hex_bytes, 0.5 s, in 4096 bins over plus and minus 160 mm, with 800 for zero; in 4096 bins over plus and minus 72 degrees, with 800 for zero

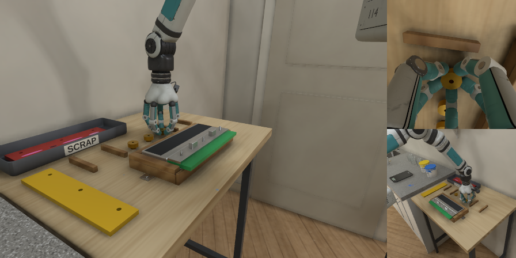R -95 239 693, 0 100 0, 23 0 -97, 24, tips 0 -20 146, 18 -6 145, 11 16 145, -12 16 146, -18 -6 145. Base. Camera 258, 1 32 95, 100 -3 0

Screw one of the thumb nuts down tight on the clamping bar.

8057FD6E98087EF7EAF11800800800800800800800800800800800800800800800800800800
